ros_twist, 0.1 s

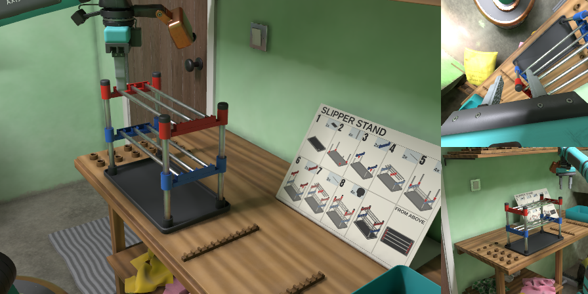R 461 -85 395, 0 0 -100, 15 99 0, 49. Base. Camera 428 -1048 671, 23 88 -41, 97 -25 2

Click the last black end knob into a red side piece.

twist: {linear: {x: -0.116, y: 0.033, z: -0.043}, angular: {x: 0.00, y: 0.00, z: 0.00}}
gripper: {position: 0.049}
cmd_vel: {linear: {x: 0.000, y: 0.000}, angular: {z: 0.00}}
